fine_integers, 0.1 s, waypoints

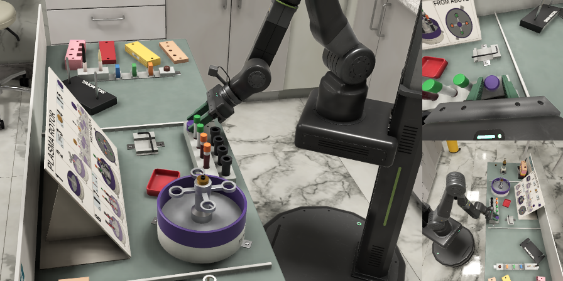R 428 329 58, 69 31 -66, 41 -91 0, 41. Base. Camera -34 1623 932, 25 -79 -56, -95 -32 4
42845,32892,5823,-26574,-5699,-12012,4085,0,0,0

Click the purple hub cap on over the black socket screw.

42796,32852,5857,-26607,-5592,-12045,1985,-16,3,2
